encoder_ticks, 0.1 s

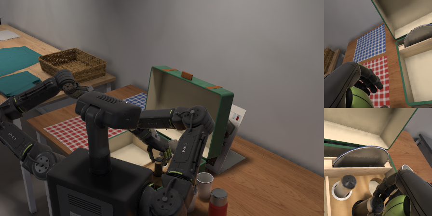R joints 117 -1 -107 94 -81 104 -29, 421 8 106, 0 2 -100, 45 -89 -1, 26, tips 15 26 124, 21 68 125, 4 66 125, -13 61 121, -28 63 109. L joints 137 77 -101 119 92 -89 43, 398 330 244, -1 0 -100, -100 -1 1, 31, tips 15 -24 124, 21 -69 126, 4 -70 125, -12 -71 122, -28 -72 109. Torso joints 286. Base. Camera -748 -580 1021, 80 39 -46, 45 -89 1
3376,2031,832,3114,1124,3232,1718,26,15,26,124,21,68,125,4,66,125,-13,61,121,-28,63,109,3612,2920,899,3404,3092,1036,2532,31,15,-24,124,21,-69,126,4,-70,125,-12,-71,122,-28,-72,109,286,0,0,2048

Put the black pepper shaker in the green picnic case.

3355,2034,842,3116,1106,3244,1726,11,18,46,118,20,55,122,5,59,122,-13,61,121,-28,64,109,3613,2920,899,3403,3092,1036,2532,31,15,-23,124,21,-70,126,4,-70,125,-12,-71,122,-28,-72,110,286,0,0,2048
